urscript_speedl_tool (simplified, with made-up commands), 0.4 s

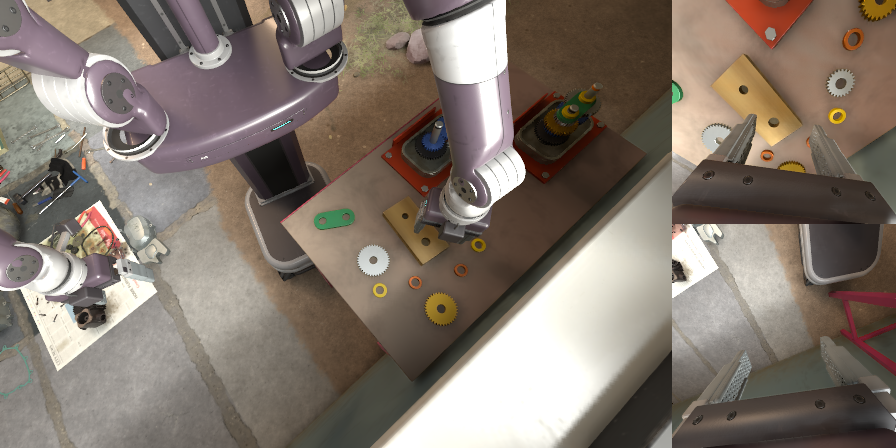R -485 592 88, 0 100 0, 91 0 42, 94. L 155 563 183, 0 100 1, 96 1 -28, 72. Base. Camera 1453, -8 94 34, 100 8 0

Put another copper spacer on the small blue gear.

right: speedl(in_tool([0.000, 0.000, 0.000, 0.00, 0.00, 0.00]), a=5)
right: rq_move(0)
left: speedl(in_tool([-0.103, 0.136, 0.035, 0.00, -0.01, -0.02]), a=5)
left: rq_move(60)
set_base([0.000, 0.000, 0.000])
